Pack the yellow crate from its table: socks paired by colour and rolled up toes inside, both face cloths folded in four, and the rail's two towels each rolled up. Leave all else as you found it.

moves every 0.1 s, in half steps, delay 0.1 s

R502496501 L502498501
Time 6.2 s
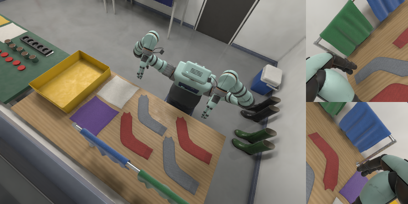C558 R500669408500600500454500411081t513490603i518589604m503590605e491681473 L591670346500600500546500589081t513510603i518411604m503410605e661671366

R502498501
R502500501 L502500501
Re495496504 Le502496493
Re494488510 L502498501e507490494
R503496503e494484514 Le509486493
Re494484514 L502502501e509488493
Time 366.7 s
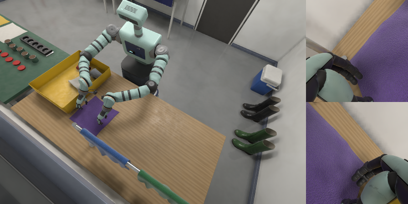C558 R390746384500600501445501417034t512517604i518563605m504563605e384707476 L431746357500600500556500583034t513484604i518438605m503438605e515696402

hold
hold
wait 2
L504496501
hold
hold
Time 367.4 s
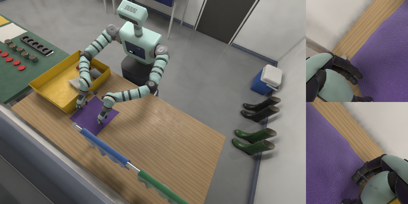C558 R390746384500600501445500417034t512517604i518563605m504563605e384707476 L432746356500600500556500583034t513484604i518438605m503438605e515696402

R501506504 L501508504
R501516504 L501518504e489506505
R501520502 L499520502e487506506
R501518502 L499518502
R499520504 L499520504
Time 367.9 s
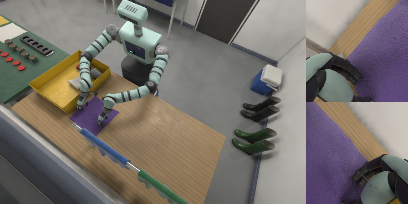C558 R390750384500600501445500417034t512517604i518563605m504563605e385708476 L431750357500600500556500583034t513484604i518438605m503438605e514696403

R499518504 L499518504
R501510504 L501510502
hold
Lm500499500
hold
hold
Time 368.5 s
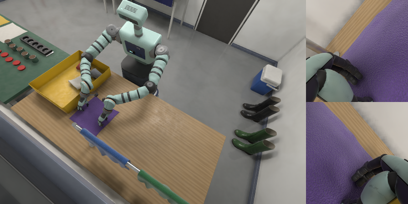C558 R390754384500600500445500417034t512517604i518563605m504563605e385710477 L431754357500600500556500583034t513484604i518438605m503438605e513699403

R501500502 L501500504
Li500499500
R502502501 L503500503
R502504501t501502500i500497500m500498500 L502502501t500498500i500502500m500502500
R501504502t501506500i500496500 Lt500495500i500504500
Rt501512498i500492498m500497499 Lt501489498i500507499m500504499
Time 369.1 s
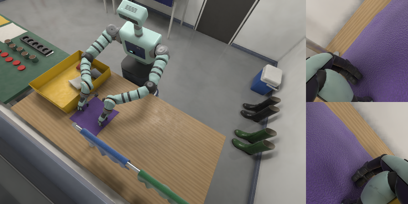C558 R390754384500600500445500417033t512517604i518562605m504562605e386711477 L431754357500600499556501583033t513483604i518438605m503438605e513699404

Rt502516497i500489498m500495499 L501502502t501484497i499511498m500506499
Rt501511497i500492498 L501504502t501488497i499508498
Rt500503499i500497499 Lt500496499i500504499
R501502504t500498501i500500501m500499501 Lt500501501i500501500
Rt499495502i500501501m500500501 Lt499504502i500499501m500500501
